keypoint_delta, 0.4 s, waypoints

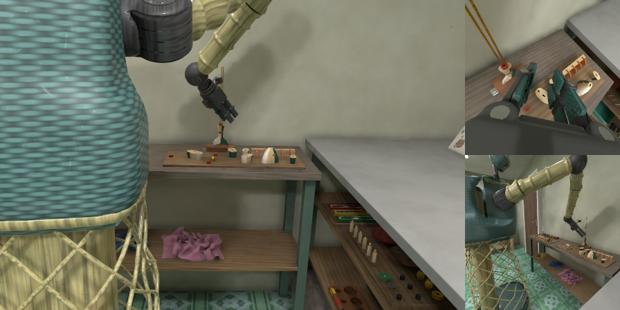R -6 291 1591, 52 72 46, 65 1 -76, 32. Base. Camera 463, 1 28 96, 100 -3 0

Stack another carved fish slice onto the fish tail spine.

R656522430440508517470507538 B500500500
